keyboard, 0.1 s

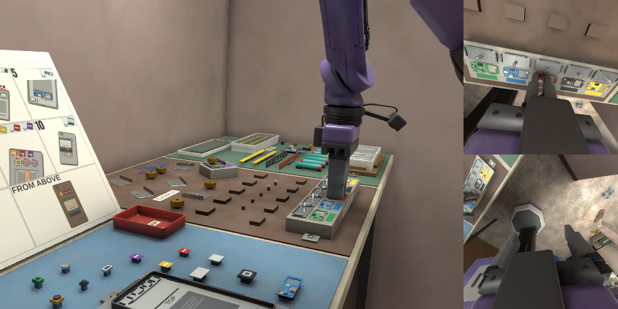R 509 -56 792, 0 100 0, 85 0 52, 94. L 197 215 717, 0 100 0, 41 0 91, 13. Base. Camera 252, 1 21 98, 100 -3 0

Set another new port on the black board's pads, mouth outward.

L> r4
